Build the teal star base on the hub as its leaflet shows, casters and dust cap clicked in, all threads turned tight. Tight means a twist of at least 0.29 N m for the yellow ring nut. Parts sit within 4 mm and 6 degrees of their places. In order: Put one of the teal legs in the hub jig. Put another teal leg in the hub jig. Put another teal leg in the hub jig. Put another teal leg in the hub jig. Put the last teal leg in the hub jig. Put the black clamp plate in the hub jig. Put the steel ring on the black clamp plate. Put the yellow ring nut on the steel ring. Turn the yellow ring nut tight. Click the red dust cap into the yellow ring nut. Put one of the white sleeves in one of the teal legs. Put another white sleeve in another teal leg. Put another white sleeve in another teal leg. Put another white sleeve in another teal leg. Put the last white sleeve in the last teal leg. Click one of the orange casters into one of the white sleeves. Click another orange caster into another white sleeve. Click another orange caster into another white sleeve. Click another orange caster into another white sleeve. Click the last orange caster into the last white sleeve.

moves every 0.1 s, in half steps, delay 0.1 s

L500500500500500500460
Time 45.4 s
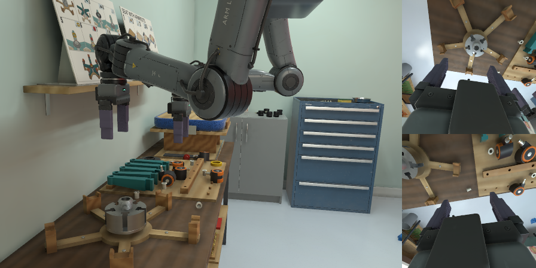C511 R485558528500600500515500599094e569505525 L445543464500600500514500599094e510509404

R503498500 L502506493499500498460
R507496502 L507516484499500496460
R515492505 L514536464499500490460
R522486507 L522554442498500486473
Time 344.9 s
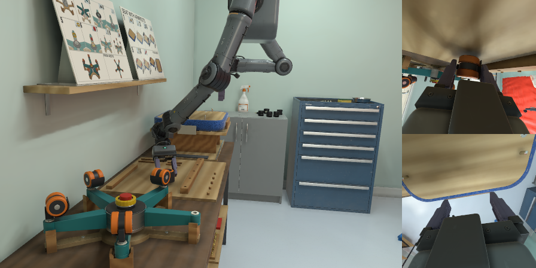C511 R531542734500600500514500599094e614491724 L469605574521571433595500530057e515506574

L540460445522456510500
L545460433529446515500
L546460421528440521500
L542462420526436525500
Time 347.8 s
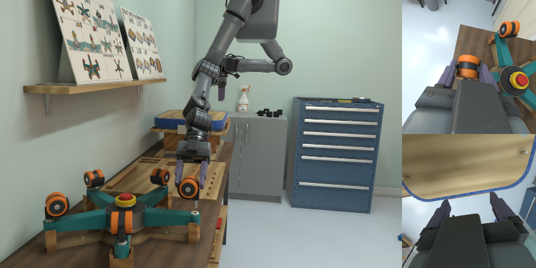C511 R531542734500600500514500599094e614491724 L494578466490570430401500514057e505503587

hold
hold
hold
L500508500499502498500
L498516501
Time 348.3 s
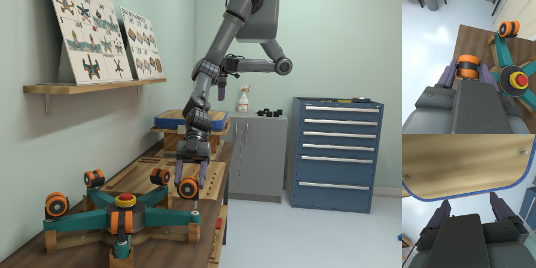C511 R531542734500600500514500599094e614491724 L494578466490570430401500514057e505503587

L498518501500502497500
L500514500
L500512500
L500510500
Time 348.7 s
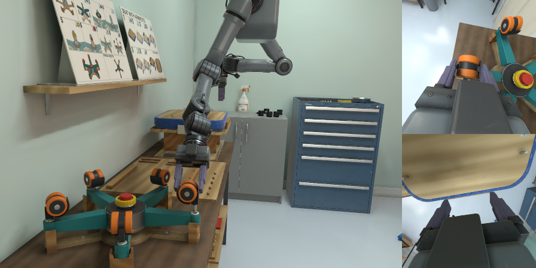C511 R531542734500600500514500599094e614491724 L494582466490570430401502515057e506503586

L500506500
hold
hold
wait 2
L502500499
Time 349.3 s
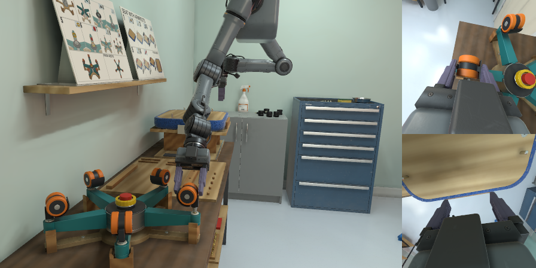C511 R531542734500600500514500599094e614491724 L494583466490570430401502515057e507503585

hold
hold
hold
L501508502
L501516502
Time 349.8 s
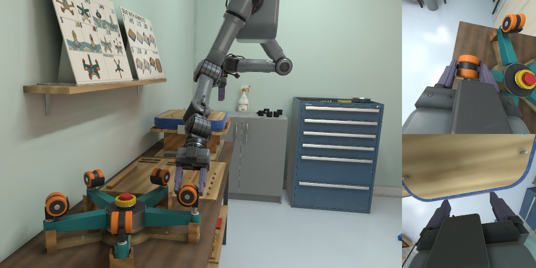C511 R531542734500600500514500599094e614491724 L494583466490570430401502515057e507503585

L500520500
L500522500
L502520499
L503524503
